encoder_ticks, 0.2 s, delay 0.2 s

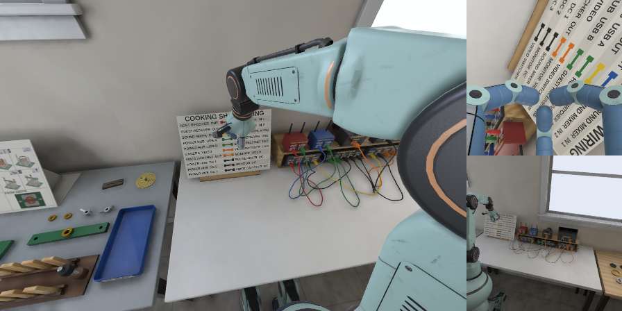R joints -17 4 95 -11 51 21, 502 117 262, 35 0 -94, 94 0 35, 13, tips 0 -14 133, 13 8 132, -12 7 133. Torso joints 199. Base. Head -8 45. Camera 57 199 630, 70 -10 -71, -14 -99 0
1859,2095,3133,1923,2632,2288,13,0,-14,133,13,8,132,-12,7,133,199,0,0,2048,1957,2561

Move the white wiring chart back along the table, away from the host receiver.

1861,2101,3140,1928,2630,2285,13,0,-14,133,12,7,132,-12,7,133,242,0,0,2048,1957,2562
